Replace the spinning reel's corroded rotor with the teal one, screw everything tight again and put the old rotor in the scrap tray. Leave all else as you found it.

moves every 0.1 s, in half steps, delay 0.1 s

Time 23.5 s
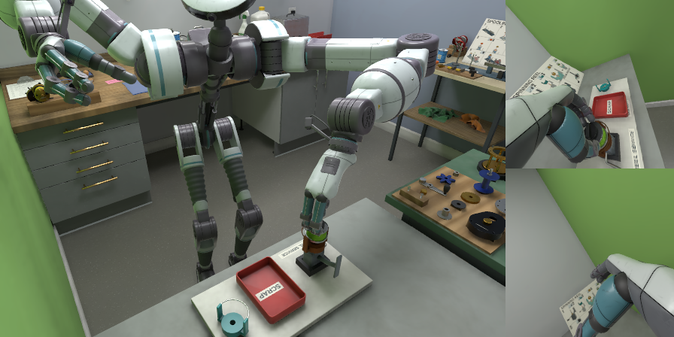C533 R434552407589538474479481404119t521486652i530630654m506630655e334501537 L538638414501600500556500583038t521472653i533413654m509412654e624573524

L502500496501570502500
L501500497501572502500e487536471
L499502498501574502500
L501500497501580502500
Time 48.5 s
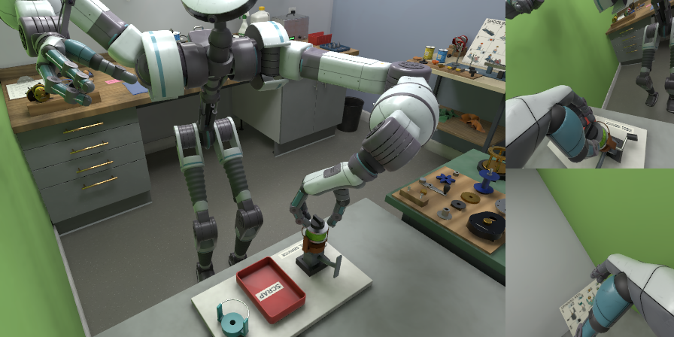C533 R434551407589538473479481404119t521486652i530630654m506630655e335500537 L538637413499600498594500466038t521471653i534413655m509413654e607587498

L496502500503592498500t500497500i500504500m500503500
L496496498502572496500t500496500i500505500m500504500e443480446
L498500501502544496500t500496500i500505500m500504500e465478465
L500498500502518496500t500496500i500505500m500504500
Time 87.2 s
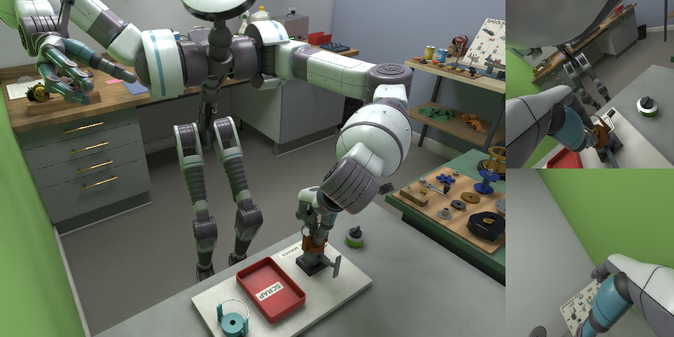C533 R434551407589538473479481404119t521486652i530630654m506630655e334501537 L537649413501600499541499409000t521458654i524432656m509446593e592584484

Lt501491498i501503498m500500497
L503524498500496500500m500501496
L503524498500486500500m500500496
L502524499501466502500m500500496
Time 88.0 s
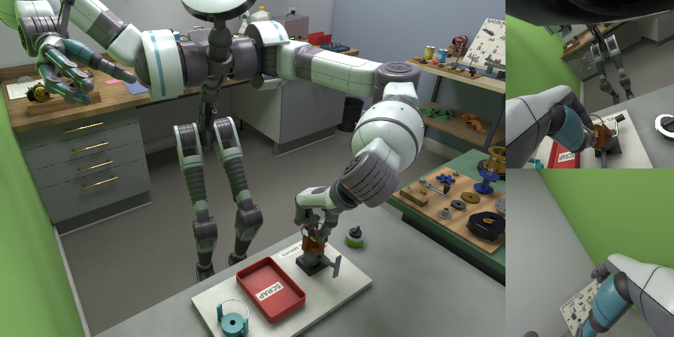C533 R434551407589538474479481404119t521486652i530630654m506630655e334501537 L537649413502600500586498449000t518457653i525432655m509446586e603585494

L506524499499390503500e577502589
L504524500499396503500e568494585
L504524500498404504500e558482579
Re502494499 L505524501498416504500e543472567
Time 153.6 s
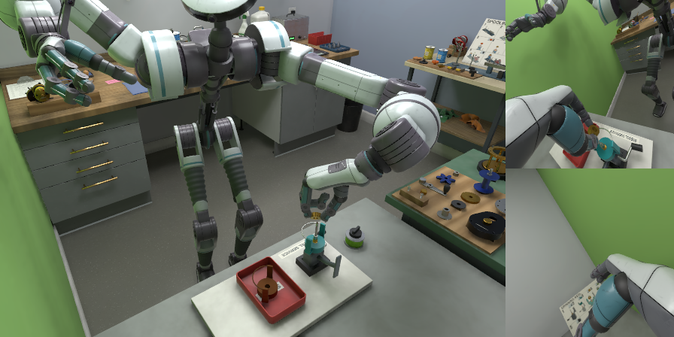C533 R434552407589538474479482404119t521486652i530630654m506630655e334502537 L537633414489599501599511494007t522461653i524422655m509445584e613600507

L507498496499456503500t500492498i500507498m500499497e532494544
L505498497498466501500m500500497e525494537
L502498499498478501500t501492498i501507498m500500497
hold
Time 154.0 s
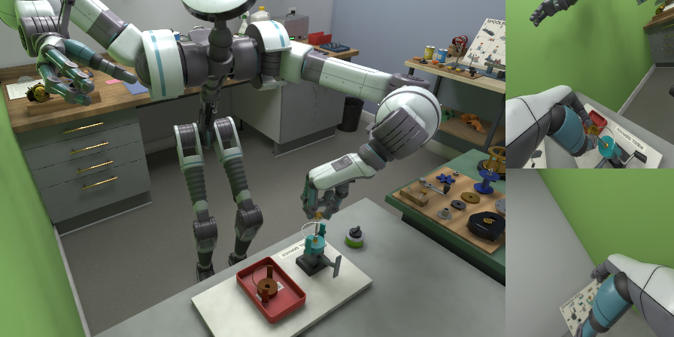C533 R434552407589538474479481404119t521486652i530630654m506630655e334501537 L538632413489599498597512520007t521461653i523422655m509445580e618599515

L500500500498496501500t501494499i501506499
Lt501496499i500503499m500500501
Lm500500503
Lm500501504
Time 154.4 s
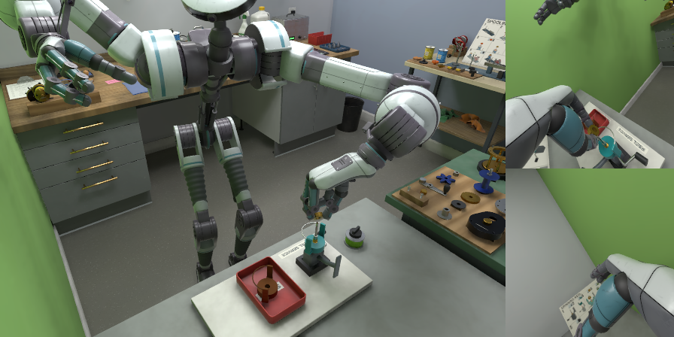C533 R434552407589538474479482404119t521486652i530630654m506630655e334501537 L538632413488599497597512522008t521461653i523421655m509445580e619600515

L501504502m500501504
L500510504
L500512504
L499510503
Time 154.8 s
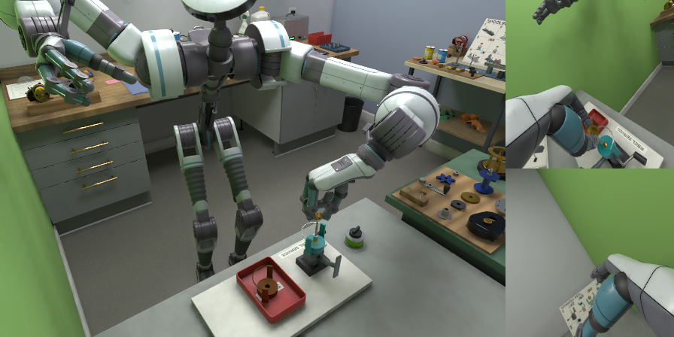C533 R434552407589538474479482404119t521486652i530630654m506630655e334501537 L538634414488599497597512522007t522461653i523421655m509446584e619601516

L500508500
L501508497
L501506495
L501502495
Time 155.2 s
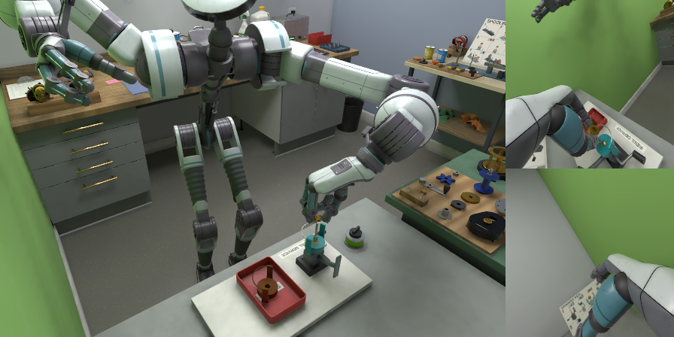C533 R434552407589538474479481404119t521486652i530630654m506630655e334501537 L538636413488599497597512522007t522461653i523421655m509446584e619601516

L501500495
L502500492
L502502492
L500504493
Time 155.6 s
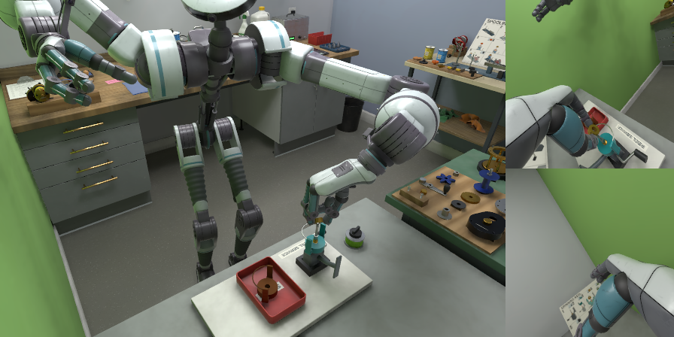C533 R434552407589538474479481404119t521486652i530630654m506630655e334501537 L539636412488599497597512521007t522461653i523421655m509446584e618602515

L500504493
L501504495
L501504495
hold
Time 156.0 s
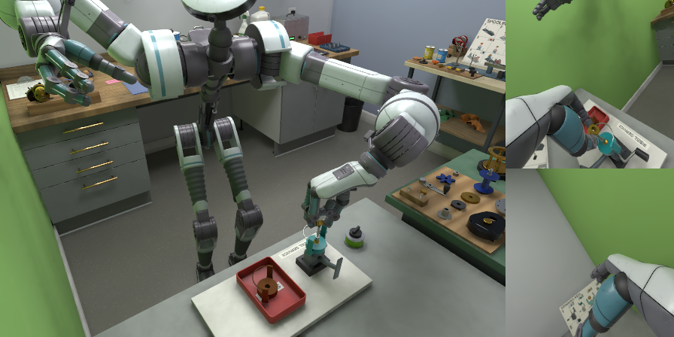C533 R434552407589538474479482404119t521486652i530630654m506630655e334501537 L539637410488599497597512522007t522461653i523421655m509446584e618602514

L501502497
hold
hold
hold
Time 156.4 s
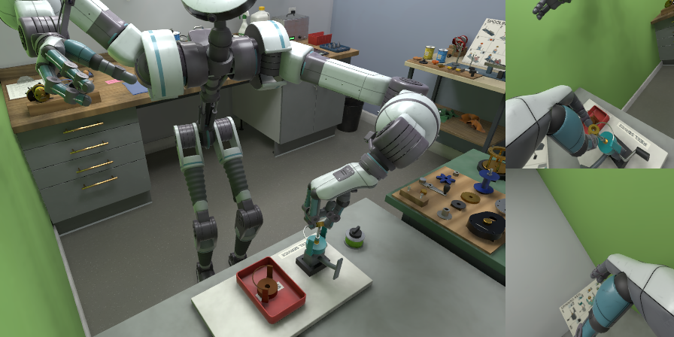C533 R434552407589538474479481404119t521486652i530630654m506630655e334501537 L539637410488599497597512522007t522461653i523421655m509446584e617602514

L498500501
L499502503
L499504505e503492501
L499506505e503492501
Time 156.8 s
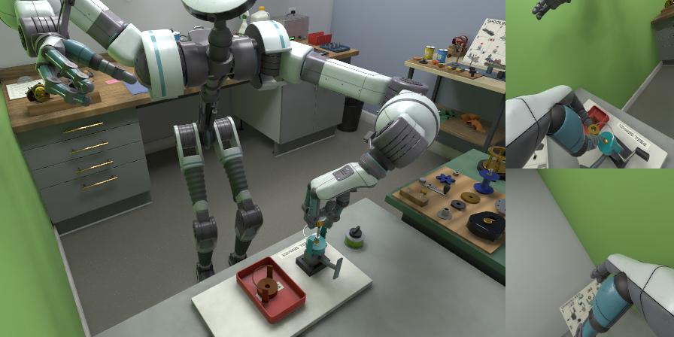C533 R434552407589538474479482404119t521486652i530630654m506630655e334501537 L539638411488599497597512521007t522461653i523421655m509446584e618602514

L499506505e501500502
L499506503500500500500
L501508502
L500510500
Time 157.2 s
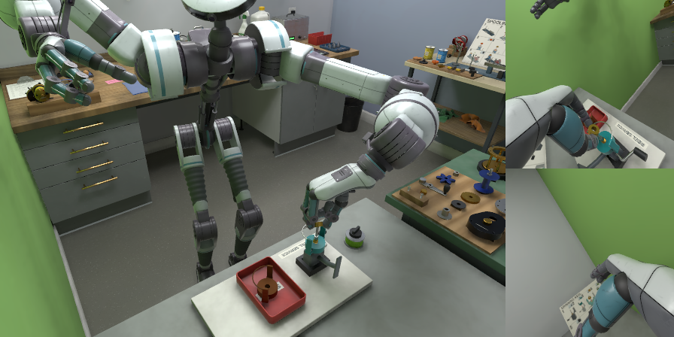C533 R434552407589538474479481404119t521486652i530630654m506630655e334501537 L539639411488599497597512521007t522461653i523421655m509446584e618602515

L500510500
L501510502
L501510502
L498508501
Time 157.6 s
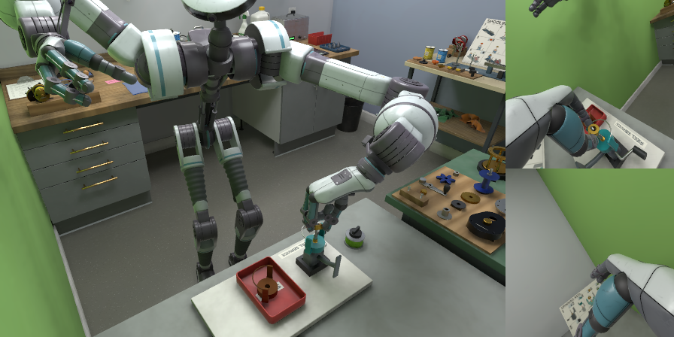C533 R434552407589538474479482404119t521486652i530630654m506630655e334501537 L539641412488599497597512521007t522461653i523421655m509446584e618603515

L498508501
L500508500
hold
hold
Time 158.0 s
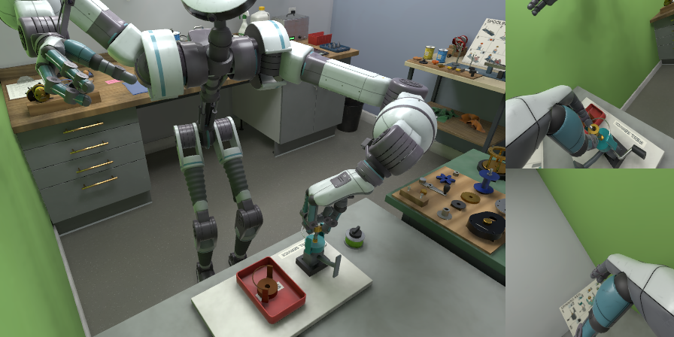C533 R434552407589538474479482404119t521486652i530630654m506630655e334501537 L539643411488599497597512521007t522461653i523421655m509446584e618604515

hold
L499500503500502500500
L499504503500510500500
L500510500500516500500
L499512498500520500500
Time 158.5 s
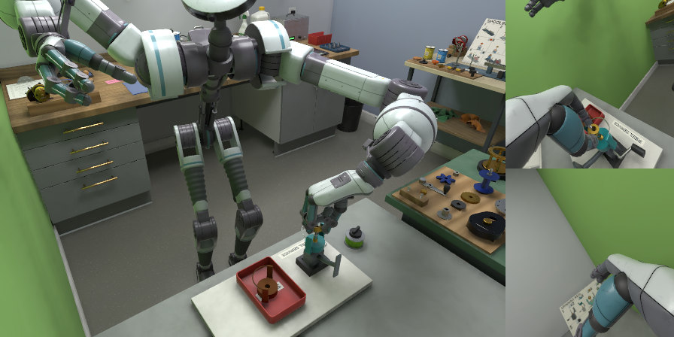C533 R434552407589538474479481404119t521486652i530630654m506630655e334501537 L538643412488599498598512515007t522461653i523421655m509446584e617605514

L499512498502520499500
L498512501502520499500
L498510501500516500500
L500510500500510500500
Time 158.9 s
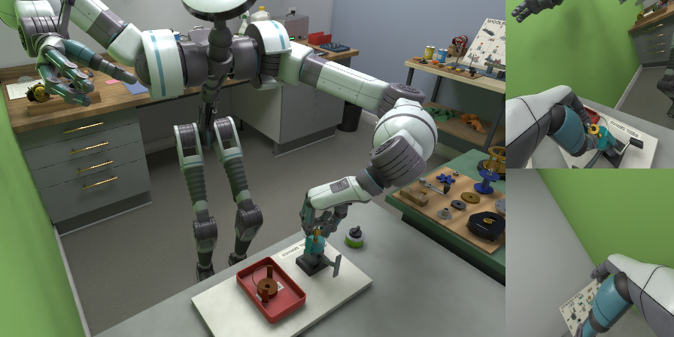C533 R434552407589538474479482404119t521486652i530630654m506630655e334501537 L538646412488599500599512501007t522461653i523421655m509446584e614607510

L500510500e498498497
L500512500e500500500
L500508500e501500502
hold
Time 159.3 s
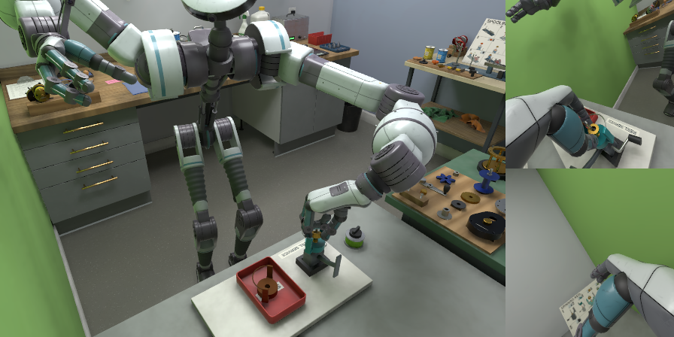C533 R434552407589538474479482404119t521486652i530630654m506630655e334501537 L538648412488599500599512500007t522461653i523421655m509446584e613607509

L500500500
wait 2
L501502502
L501506502
L500508500
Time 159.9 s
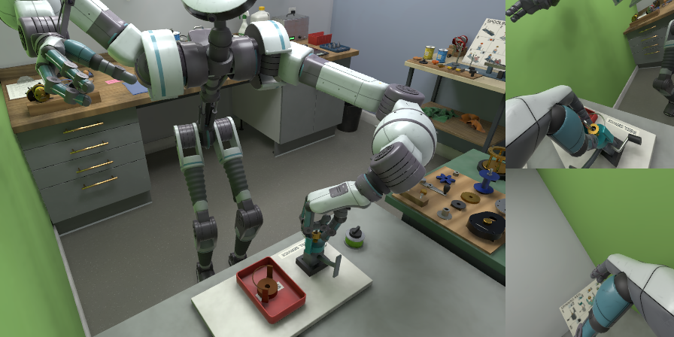C533 R434552407589538474479482404119t521486652i530630654m506630655e334501537 L538648412488599500599512500007t522461653i523421655m509446584e614607509

L500510500
L500498500
hold
Lt502496499i501505499
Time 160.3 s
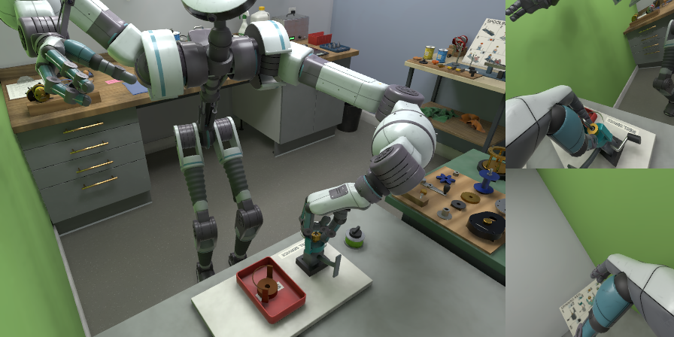C533 R434552407589538474479482404119t521486652i530630654m506630655e334501537 L538649412488599500599512500007t521460653i523421655m509446584e613607509

hold
hold
hold
L501500502t500498500i500503500
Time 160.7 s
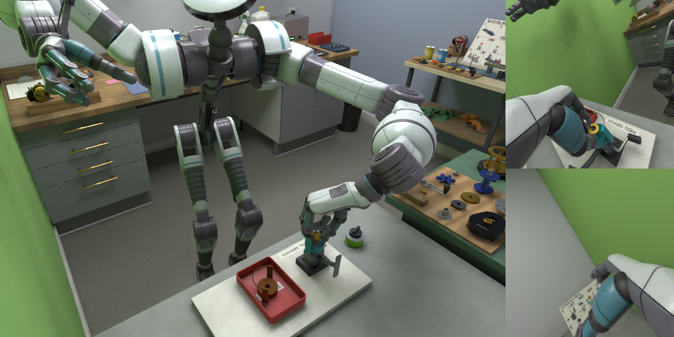C533 R434552407589538474479482404119t521486652i530630654m506630655e334501537 L538649412488599500599512500007t522461653i523421655m509446584e613607509

L503498501t500499500i500501500
Lt500501500i500499500
hold
L500492500t500501500i500499500
L498486501501498497500t500499500i500501500
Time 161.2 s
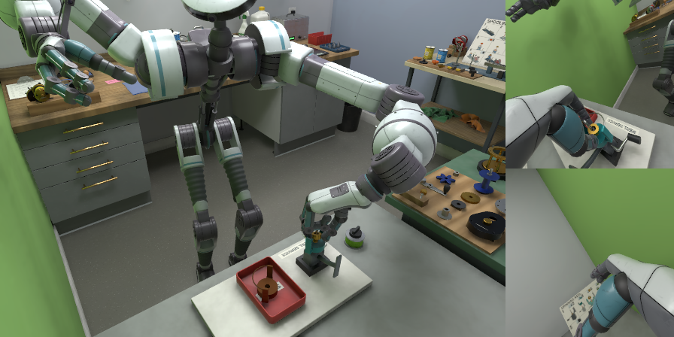C533 R434552407589538474479482404119t521486652i530630654m506630655e334501537 L539648412488599500599512500009t522462653i523419655m509446584e613607509

L493486504501488486500t500499500
L489492509500480477500t500501500m500500502
L491494508500486484500i500501500m500501504
L497498502499494494500m500500506
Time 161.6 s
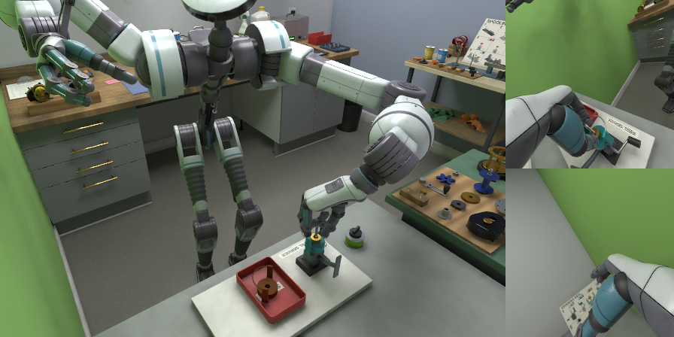C533 R434552407589538474479482404119t521486652i530630654m506630655e334501537 L537646413499600500600501509008t522462653i523420655m509446585e615602510

Lm500501504
Lm500500503
Lm499499501
hold
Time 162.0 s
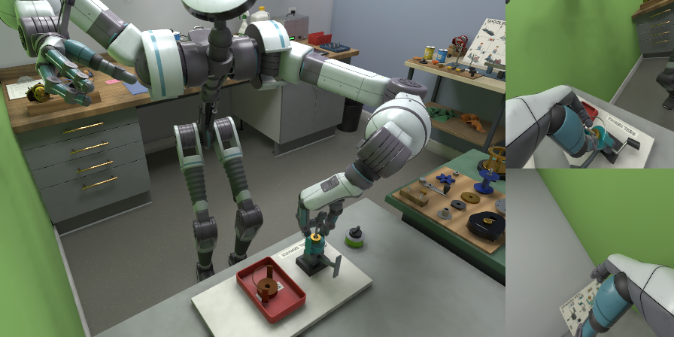C533 R434552407589538474479482404119t521486652i530630654m506630655e334501537 L537646413500600500599500510009t522463653i523421655m509447590e615602510

L500500500500488500500t499496500i500504500m500499502
L500500500500466500500t500497499i500504499e518492526
L501500502500446500500t500496499i501505499m500500498e532464541
L501498502500434500500t500497499i500504499m500500496e537426545
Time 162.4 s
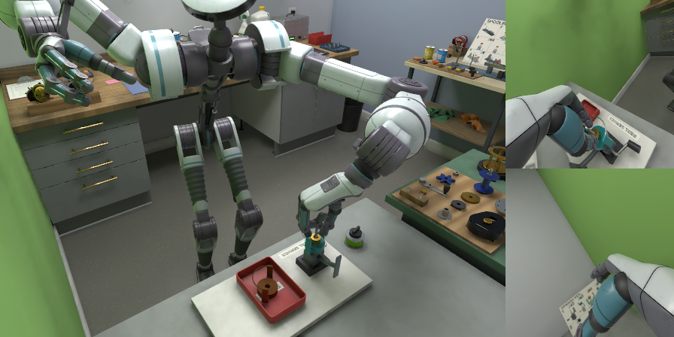C533 R434552407589538474479482404119t521486652i530630654m506630655e334501537 L537646413500600500596500527005t521460653i524424655m509446592e618599515

L501498502498428501500t500501501i500500501m500500501e533420546
L501498502498428501500i500499500
L501500502498430501500t500499500i500502500m500500501
L502502499498432501500t500499500i500501500m500500501e510470520
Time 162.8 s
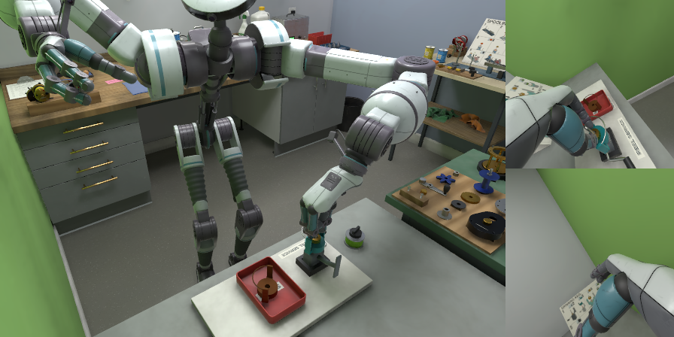C533 R434552407589538474479481404119t521486652i530630654m506630655e334501537 L538646413500600501570499571004t521460653i524425655m509446592e623586522

Re499502503 L502500499497434499500i500499500
L500498500497432499500
L499502503499430498500e495494489
Re501500502 L500496500499426498500
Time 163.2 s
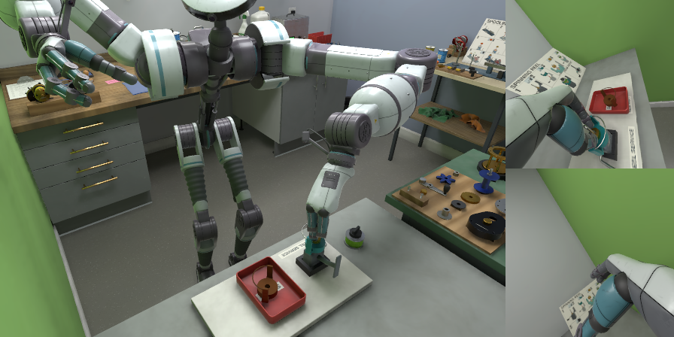C533 R434552407589538474479482404119t521486652i530630654m506630655e334502537 L538646413499600501527499596003t522459653i524425655m509446593e624583522

L498500501499420498500
L499498498498412497500
L498502501500402496500e450496422
L497500499501394497500e439494411
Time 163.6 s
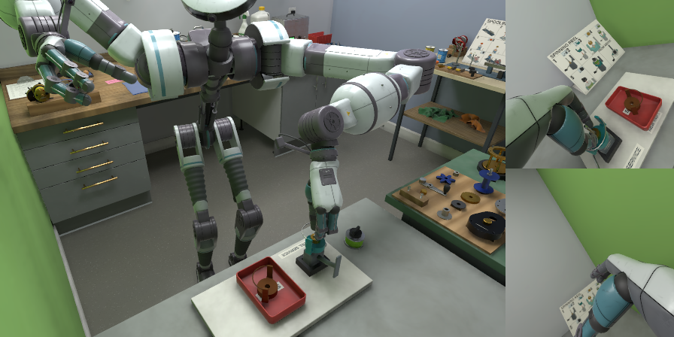C533 R434552407589538474479481404119t521486652i530630654m506630655e335501537 L538646413498600500466499594003t522459653i524425655m509446593e617582512

L497502499500404496500
L497510502501426495500i500499500e443508429
L498516501502454496500t500496500i500502500e460506454
L500526500502480496500t500495500i500503500
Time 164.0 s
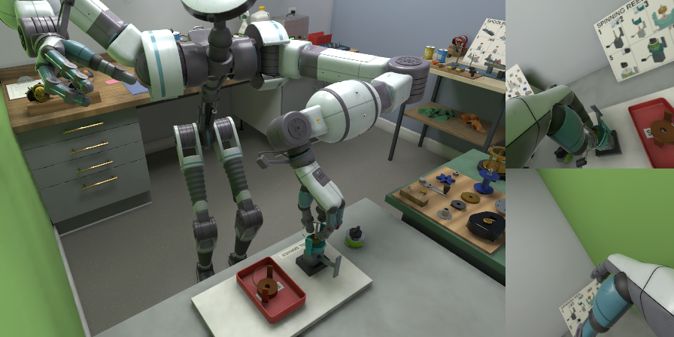C533 R434552407589538474479482404119t521486652i530630654m506630655e335501537 L538647413499600499417500556003t522459653i524425655m509446593e607584499

L503524501t500495500
L501522502t500494500i500504501
hold
Lt500493499i501506500
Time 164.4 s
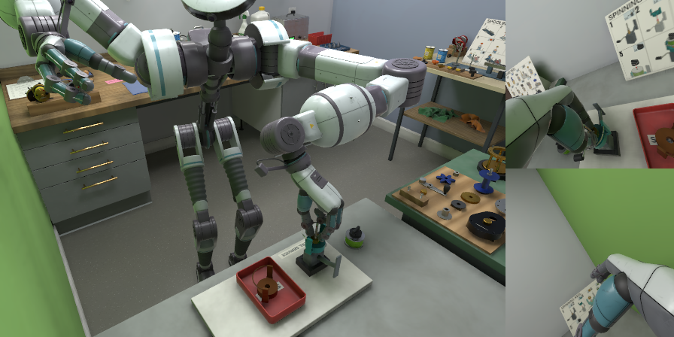C533 R434551408589538473479481404119t521486652i530630654m506630655e335501537 L538648413500600499415501552000t521456654i524426656m509446593e606584497

Lt500492499i501508499
L503524501503502501500t501493498i501507498m500500499
L501524502503506501500t501492498i501507498m500500497
L503526501503520501500t501492498i501507498m500501496
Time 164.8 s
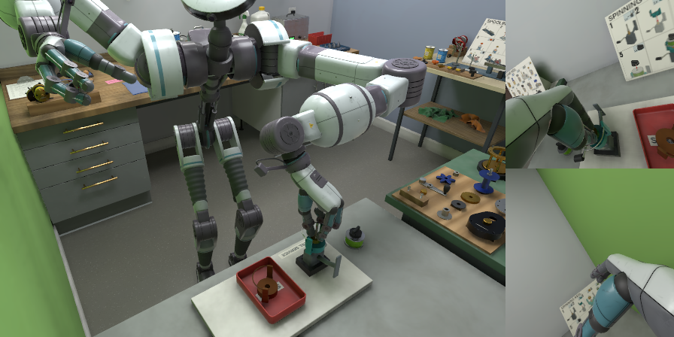C533 R434552407589538474479481404119t521486652i530630654m506630655e334501537 L538648413500600498415501553000t521454654i524431656m509446592e607584498

L503524501503540501500m500500496
L503526501503566501500m500500496e540498550
L502526499503590501500e556496573
L503526501503602501500e556504581
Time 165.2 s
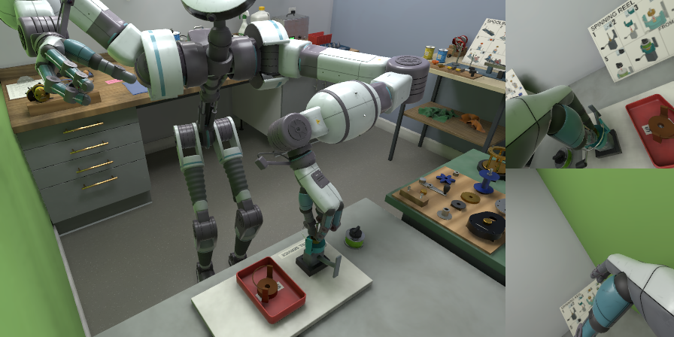C533 R434551407589538474479481404119t521486652i530630654m506630655e334501537 L538648413501600499440501580000t521454654i524431656m509446587e614582508

L503526501501602502500e550510578
L502526499501594502500e539494563
L503526501502582503500e525490545
L503528501502572503500
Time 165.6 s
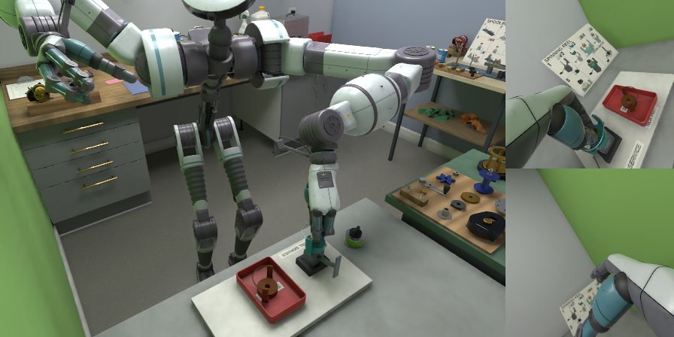C533 R434552408589538474479481404119t521486652i530630654m506630655e335501537 L538648413502600499507500600000t522454654i524431656m509446586e622579520

L502528499502568503500
L502528499502566503500
L502526499502566503500
L500526500503564501500e495522489
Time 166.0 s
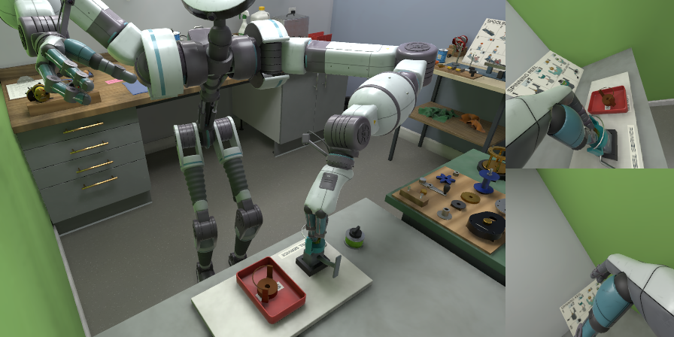C533 R434551408589538473479481404119t521486652i530630654m506630655e335500537 L538648413501600499553501585000t522454654i524431656m509446586e624580523

L500528500503566501500e489520478
L500528500503568501500e484532470
L500528500503570501500e480544463
L500528500504574500500e472546454
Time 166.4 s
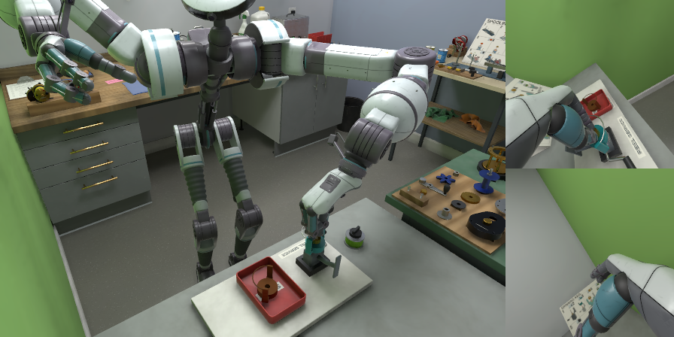C533 R434551407589538473479481404119t521486652i530630654m506630655e335500537 L538648413501600498587500550000t523454654i524431656m509446586e621585517

L500528500504584500500e460542438
L498528501504594500500e447536425
L498528501504604500500e435530416
L498528501503610498500e423516409
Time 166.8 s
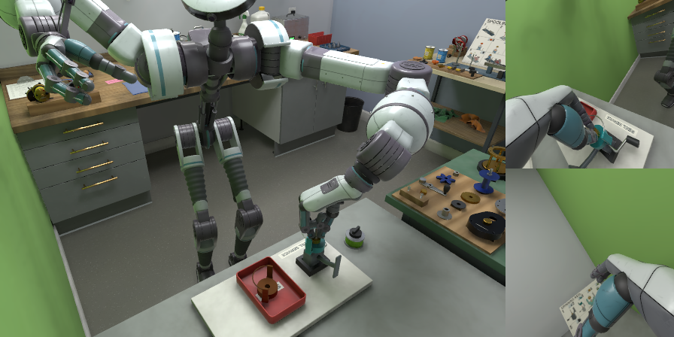C533 R434551407589538473479481404119t521486652i530630654m506630655e335501537 L537648413500600498599500489000t523454654i524431656m509446586e611591503

L498528501503612498500e417508410
L498528501503608498500t499494499i501504499e419502418
L498526501504588495500t499498500i500501500e434500437
L500524500504564495500t499500500i500499500e451498457
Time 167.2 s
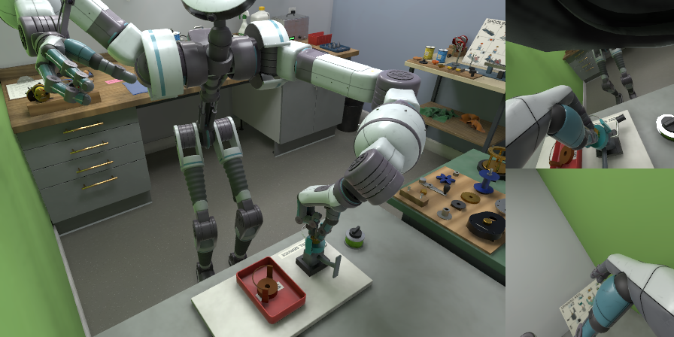C533 R434552407589538473479481404119t521486652i530630654m506630655e335501537 L537648413498600498562500422000t524455655i524431656m509446586e597590488

L500508500503540498500e470480474
L500492500t499501499i500498500e487464489
L500488500502484499500i500498500e506472506
L499490498502454499500t499503500i500496500e525492522
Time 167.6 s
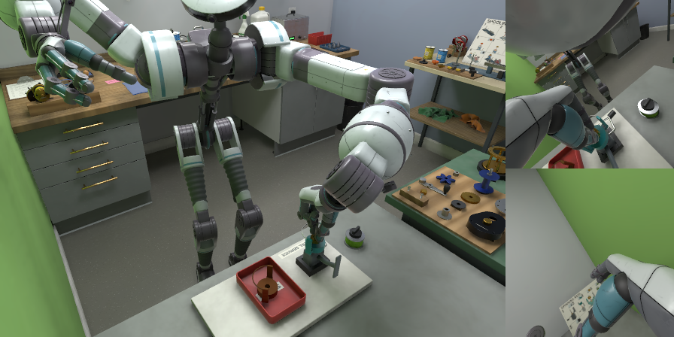C533 R434552407589538474479482404119t521486652i530630654m506630655e335501537 L537646413500600500543500410000t524456655i524430656m509446586e594584485

L501500502500424500500t499505500i499494500m500500502e551512546
L503502501500400500500t498504499m500500504
L503498498498390501500t498501499i499498500m500500505
L504502500498388504500m500500503e581504591
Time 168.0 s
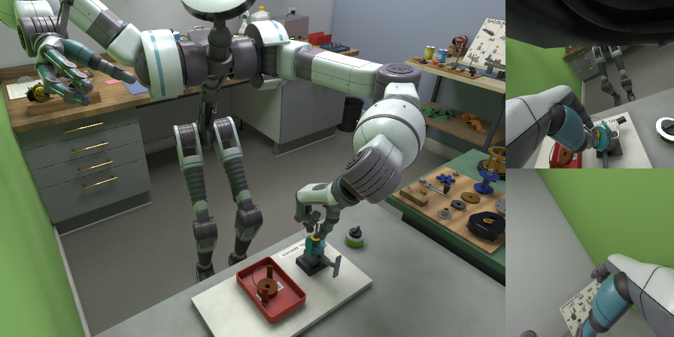C533 R434552407589538474479481404119t521486652i530630654m506630655e334501537 L537646413502600501587499451004t522460654i524424656m509446589e606586497

L503500501498394504500m500500503
L501498502498400504500e564478585
Re500502500 L500498500497410502500
L500498500497420502500
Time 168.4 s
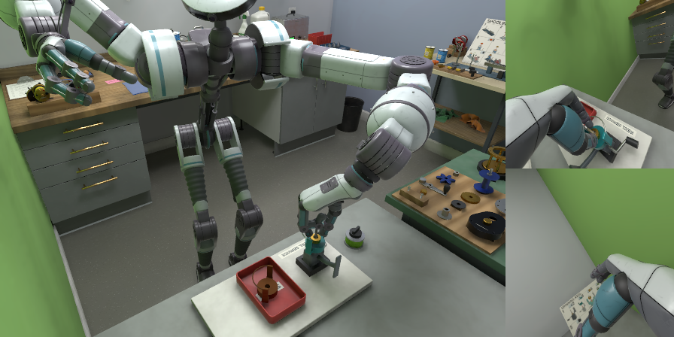C533 R434552407589538474479482404119t521486652i530630654m506630655e334502537 L538646413502600502597498525004t521459654i524425656m509446592e619581514

L500496500495428503500
L501504502497432502500
L502500499497438502500
L500498500496440500500e504454518
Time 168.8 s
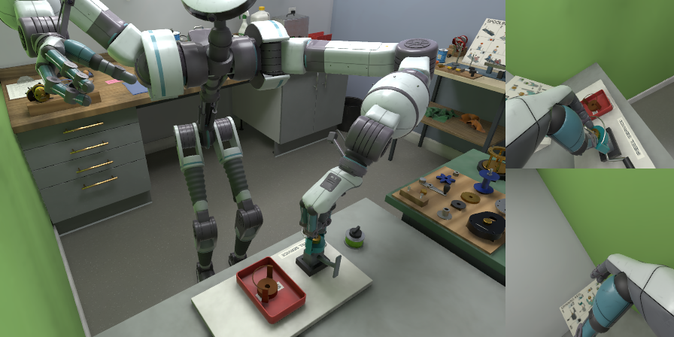C533 R434552407589538474479481404119t521486652i530630654m506630655e334501537 L538646413500600501571499571004t521459654i524425656m509446593e622572521

Re503498501 L499500503497442499500
L499500503499440498500e502496503
Re498506501 L501504502500434500500
L501496497497432499500
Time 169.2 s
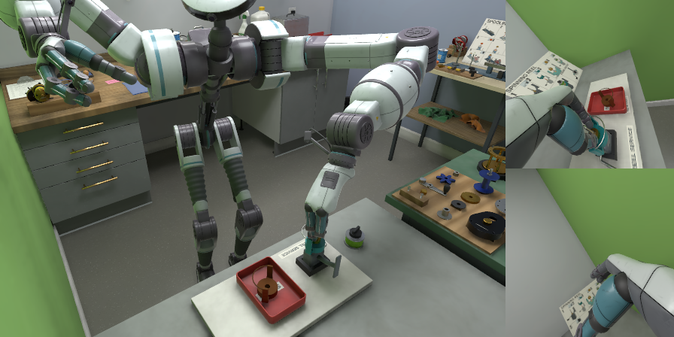C533 R434552407589538474479481404119t521486652i530630654m506630655e334501537 L538646413500600501533499594003t521459653i524425656m509446593e622569522

L500500500499428498500
L500498500498420497500e474490457
L500500500498412497500
L497500499501402497500e445490421
